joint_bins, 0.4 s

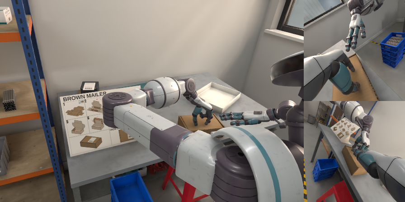R joints 35 64 -13 132 73 -52 -7, 564 -226 91, 16 18 -97, 64 73 24, 35, tips 73 128 92, 38 177 119, 6 190 126. L joints 111 33 -91 96 108 -56 -35, 680 -44 90, -9 0 -100, 2 100 0, 25, tips 21 -27 153, 22 -90 154, 9 -54 93. Torso joints 420. Base. Camera -209 509 800, 83 -23 -51, -24 -97 6

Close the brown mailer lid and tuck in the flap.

127 129 129 129 128 129 128 77 128 128 128 128 128 128 128 128 128 135 130 133 132 132 121 132 52 128 128 128 128 128 128 128 128 128 128 128 128 128
